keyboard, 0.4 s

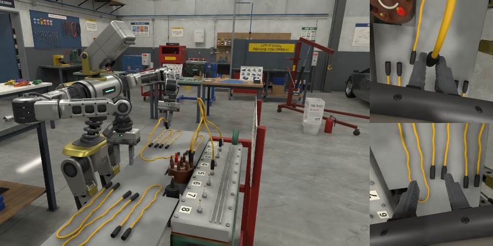R -215 414 891, 0 100 0, -99 0 17, 41. L -89 412 1359, -9 97 -22, -93 0 37, 16. Base. Camera 610, 0 28 96, 100 -2 0

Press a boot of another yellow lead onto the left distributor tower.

L> d56 f22 s20 k15 q5 j5 x16
